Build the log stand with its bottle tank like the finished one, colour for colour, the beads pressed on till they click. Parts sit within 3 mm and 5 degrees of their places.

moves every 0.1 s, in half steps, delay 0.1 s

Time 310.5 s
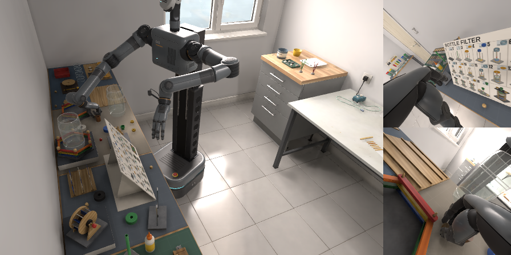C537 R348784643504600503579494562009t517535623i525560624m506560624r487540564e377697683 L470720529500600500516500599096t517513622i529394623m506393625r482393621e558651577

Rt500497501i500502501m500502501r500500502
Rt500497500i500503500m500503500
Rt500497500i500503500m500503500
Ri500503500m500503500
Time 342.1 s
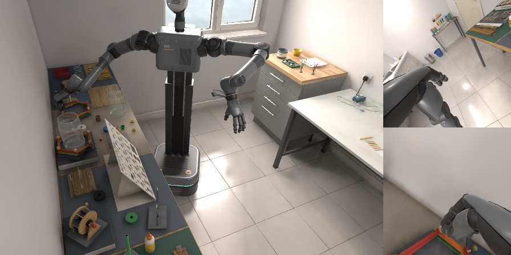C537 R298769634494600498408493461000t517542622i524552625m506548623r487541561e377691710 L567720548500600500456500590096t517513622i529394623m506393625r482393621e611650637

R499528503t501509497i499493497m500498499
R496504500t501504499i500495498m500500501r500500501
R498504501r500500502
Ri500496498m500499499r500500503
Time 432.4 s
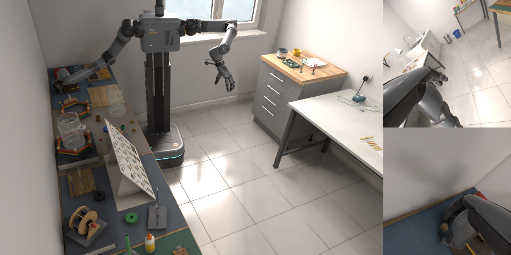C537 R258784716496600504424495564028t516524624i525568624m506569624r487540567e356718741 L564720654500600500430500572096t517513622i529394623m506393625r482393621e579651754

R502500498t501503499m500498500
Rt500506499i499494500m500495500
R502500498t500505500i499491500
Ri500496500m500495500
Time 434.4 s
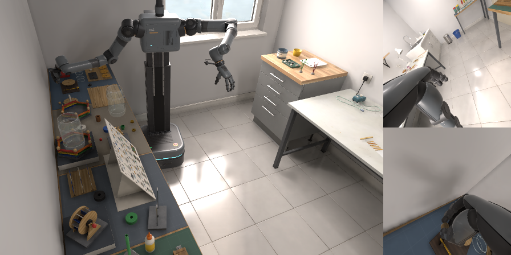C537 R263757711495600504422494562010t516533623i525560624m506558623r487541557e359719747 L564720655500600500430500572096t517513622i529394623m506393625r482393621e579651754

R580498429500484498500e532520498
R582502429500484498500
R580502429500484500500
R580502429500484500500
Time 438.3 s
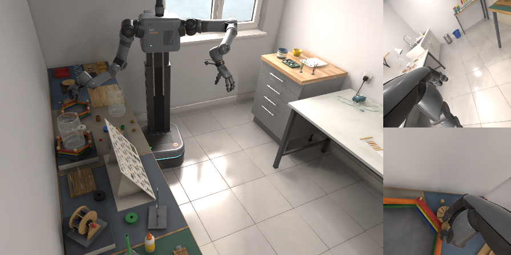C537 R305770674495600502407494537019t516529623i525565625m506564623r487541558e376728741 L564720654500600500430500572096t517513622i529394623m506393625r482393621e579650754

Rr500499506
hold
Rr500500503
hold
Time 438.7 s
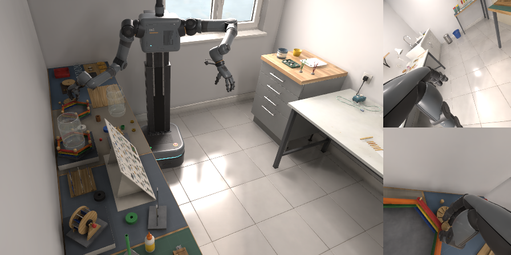C537 R305770674495600502407494538022t517527623i525566625m506565624r487540565e376728741 L564720654500600500430500572096t517513622i529394623m506393625r482393621e579650754

R500496500m500501500
R500486500
R498478502
R498476502
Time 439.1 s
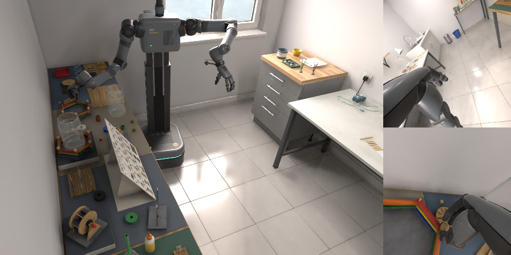C537 R305769674495600502407494537022t517528623i525566625m506566624r487540566e376728741 L564720654500600500430500572096t517513622i529394623m506393625r482393621e579650754

R500482502
R500492500
hold
hold
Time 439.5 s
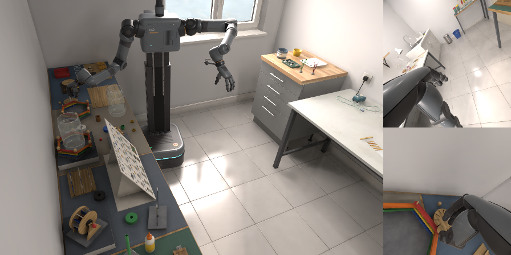C537 R305766674495600502407494538022t517528623i525566625m506566624r487540566e376728742 L564720654500600500430500572096t517513622i529394623m506393625r482393621e579650754

Rt500503500i500495500m500496500
R500498500
Rt500503501i500495500m500496500
Rt500503501i500495500m500495500
Rt500503500i500495500
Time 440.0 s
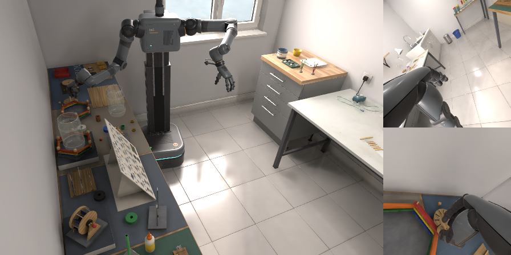C537 R305765674495600502407494538015t517530623i525561625m506562624r487540566e375728741 L564720654500600500430500572096t517513622i529394623m506393625r482393621e579650754

Rt500505500i499495500m500495500
Rt500505500i499495500m500495500
Rt500505500i500495500m500495500
Rt500505500m500495500
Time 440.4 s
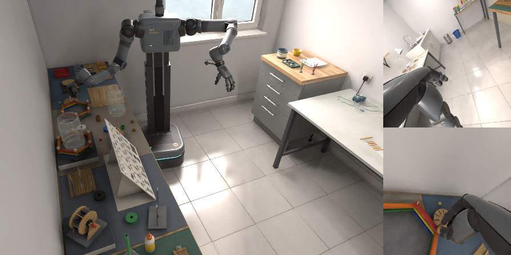C537 R305765674495600502407494538005t517535624i524555625m506556625r487540566e375728741 L564720654500600500430500572096t517513622i529394623m506393625r482393621e579650754

Rt500505500m500496500
R500502500t500502500i500498500m500499500
R500506500t501510497i500494498m500496498r500500499
R500508500t502521491i499488495m500490495r500500497
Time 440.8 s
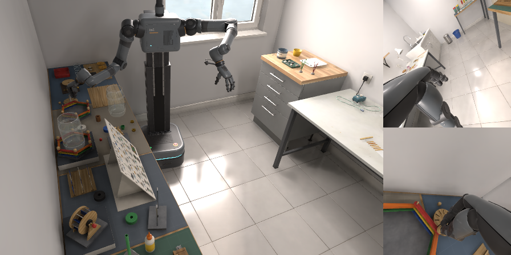C537 R305766674495600502407494538000t517539624i524553625m506552625r487540566e375728741 L564720654500600500430500572096t517513622i529394623m506393625r482393621e579650754

R500510500t503526488i499486493m500488493
R500510500t503517493i499490496m500493497r500500497
R500510500t501508497i500495498m500498499r500500497
R500512500t502509497r500500497
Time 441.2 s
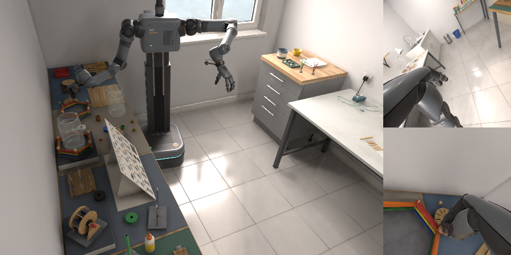C537 R305767674495600502407494537000t516543623i524551625m506548623r487540563e376728741 L564720654500600500430500572096t517513622i529394623m506393625r482393621e579650754

R500516500t504523489i499486493m500491494r500500497
R500520500t506533481i498480490m500485491r500500497
R498524500t506532482i498479490m500486491
R498526500t505527486i498480492m500489493r500501498
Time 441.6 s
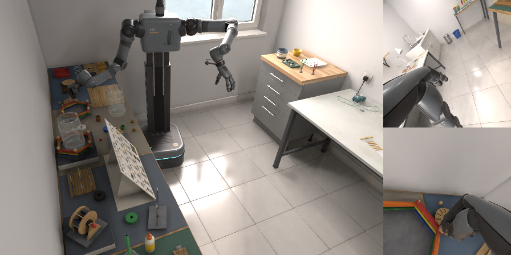C537 R305768674494600502407494537000t516544622i524552625m506548623r487540559e376728741 L565721655500600500430500572096t517513622i529394623m506393625r482393621e579650754

R496504498t504522489i499483493m500492495
R498504500t503518492i499486494m500494496r500502500
R496504500500500500500t502512495i499491496m500496498r500501501
R500504502t503516493i499490495m500494497r500500502
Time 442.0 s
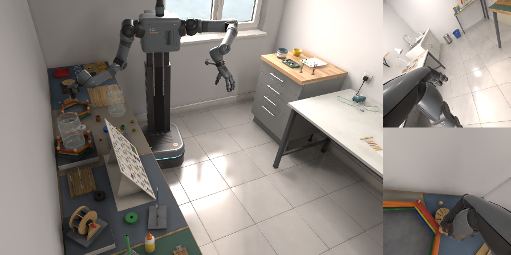C537 R305768674495600502407494537000t516544622i524551625m506548623r487542557e376728741 L564721654500600500430500572096t517513622i529394623m506393625r482393621e579651754

Rt503518492i499489494
Rt503519492i499488495m500492496
R498500500t503518492i499488495m500493496
R498488502t502507497i500497498m500501499r500499502
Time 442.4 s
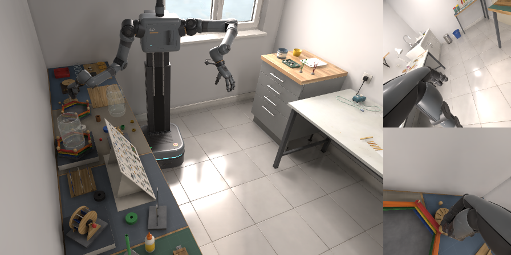C537 R305768674494600502407494537000t516544622i524552625m506548623r487542559e376728741 L565721654500600500430500572096t517513622i529394623m506393625r482393621e579650754

R490474503500504500500t501490501i501511501m500514501r500499505
R462468506500514500500t500481502i501514501m500518502r500499506
R435472510500524498500t500481502i501514500m500516502r500500505
R415486515502530498500m500509501r500500503
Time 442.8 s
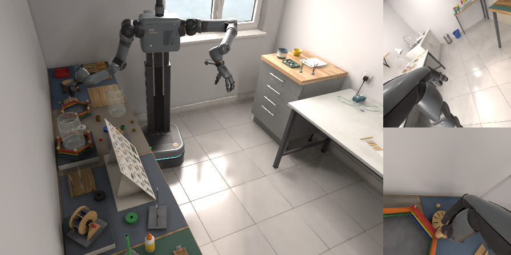C537 R301763675494600502409494542008t517536623i525561626m506560624r487540564e374728739 L564720654500600500430500572096t517513622i529394623m506393625r482393621e579650754

R407498516502532500500m500504500
R409508514500530500500
R423518513500526500500
R449534511500518502500
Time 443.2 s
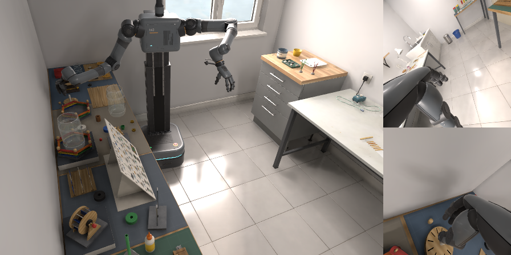C537 R282762678497600504421495561028t517525624i526569625m506569625r487540567e364723727 L564720654500600500430500572096t517513622i529394623m506393625r482393621e579650754

R474548506498510502500
R490552503
R498546500
R500540500
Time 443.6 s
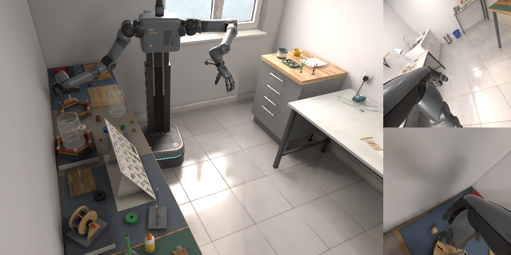C537 R274771679497600504427495568028t517525624i526569625m506569625r487540567e360720722 L564720654500600500430500572096t517513622i529394623m506393625r482393621e579650754

R500530500
R500516500
R500504500500500500500
hold
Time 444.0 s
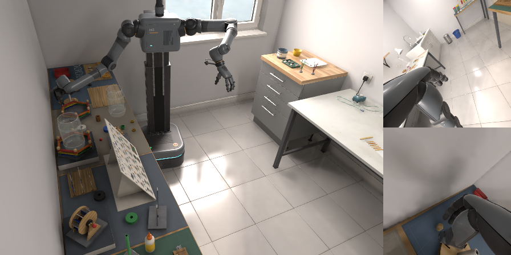C537 R274778679496600504427495568028t517525624i526569625m506569625r487540567e361720720 L564720654500600500430500572096t517513622i529394623m506393625r482393621e579650754

hold
R500500500
R498504502
R496506504500498500500
R494506504
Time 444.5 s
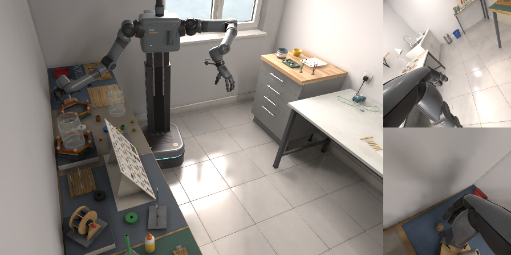C537 R274778680496600504427495568028t517525624i526569625m506569625r487540567e361720720 L564720654500600500430500572096t517513622i529394623m506393625r482393621e579650754

R494508502500498502500
R496508502
R498510502
R500512502
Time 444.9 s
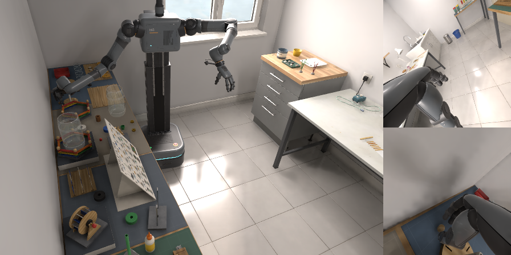C537 R273780680496600504426494567028t517525624i526569625m506569625r487540567e360720721 L564720654500600500430500572096t517513622i529394623m506393625r482393621e579650754

R500510500
R500510500
R498510500
R500510500
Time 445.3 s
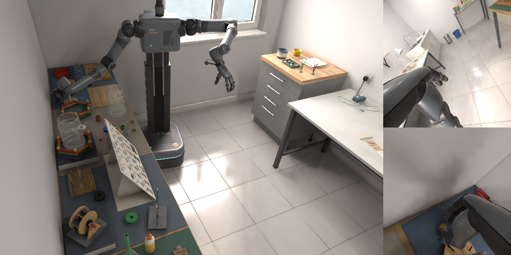C537 R273782680496600504426494567028t517525624i526569625m506569625r487540567e360719720 L564720654500600500430500572096t517513622i529394623m506393625r482393621e579650754

R500510500
R500512500
R500500500
hold
